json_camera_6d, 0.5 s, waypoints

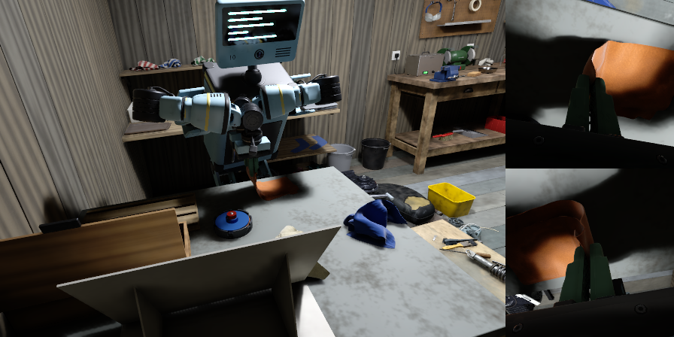R 2 13 1046, 4 85 53, -96 17 -21, 4. L -18 -23 1129, 9 93 35, 96 -17 20, 4. Base. Camera 558, -7 -91 -42
{"right": {"position": [0.002, 0.013, 1.046], "rotation": [0.271, 0.502, -0.821, -0.962, 0.174, -0.211], "gripper": 0.004}, "left": {"position": [-0.018, -0.023, 1.129], "rotation": [-0.249, -0.315, 0.916, 0.964, -0.169, 0.204], "gripper": 0.004}, "base": [0.000, 0.000, 0.000]}

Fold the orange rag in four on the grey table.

{"right": {"position": [0.055, -0.001, 1.060], "rotation": [0.285, 0.502, -0.817, -0.958, 0.180, -0.224], "gripper": 0.003}, "left": {"position": [0.033, -0.035, 1.142], "rotation": [-0.267, -0.312, 0.912, 0.959, -0.174, 0.222], "gripper": 0.001}, "base": [0.000, 0.000, 0.000]}
